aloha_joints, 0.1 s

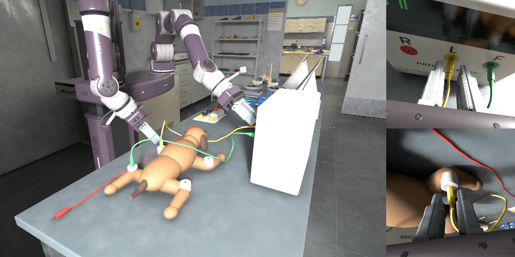R joints 45 12 49 111 -109 -38 12, 327 -271 944, 36 47 -81, -81 59 -1, 22. L joints -40 40 39 53 94 -28 111, 615 -132 1009, 79 -4 -62, -4 -100 1, 22. Torso joints 763. Base. Camera 774 -854 1257, -43 83 -36, 89 46 0
[-0.691, 0.698, 0.677, 0.933, 1.633, -0.495, 1.943, 0.24, 0.789, 0.210, 0.854, 1.932, -1.896, -0.667, 0.207, 0.23, 0.763, 0.000, 0.000, 0.000]

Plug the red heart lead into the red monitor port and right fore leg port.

[-0.743, 0.623, 0.700, 0.991, 1.720, -0.591, 2.015, 0.24, 0.784, 0.114, 0.819, 2.004, -1.940, -0.583, 0.211, 0.23, 0.763, 0.000, 0.000, 0.000]
